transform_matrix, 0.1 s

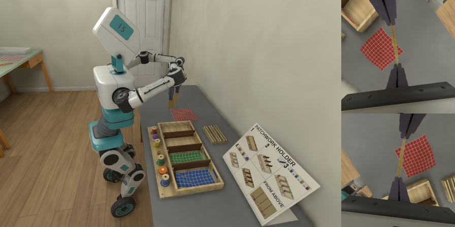R 459 -1 168, 0 0 -100, 65 -76 0, 2. L 571 97 168, 0 0 -100, -66 75 0, 2. Base. Camera -136 -1075 803, 41 74 -53, 89 -45 7
right matrix: 0.756 0.655 0.000 0.459 0.655 -0.756 -0.002 -0.001 -0.002 0.002 -1.000 0.168; gripper: 0.002
left matrix: -0.754 -0.656 -0.002 0.571 -0.656 0.754 -0.002 0.097 0.003 0.000 -1.000 0.168; gripper: 0.002
base: 0.000 0.000 0.000

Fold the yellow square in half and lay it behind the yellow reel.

right matrix: 0.757 0.654 0.000 0.458 0.654 -0.757 -0.004 -0.002 -0.003 0.003 -1.000 0.168
left matrix: -0.755 -0.656 0.001 0.571 -0.656 0.755 -0.003 0.097 0.001 -0.003 -1.000 0.168; gripper: 0.001
base: 0.000 0.000 -0.124
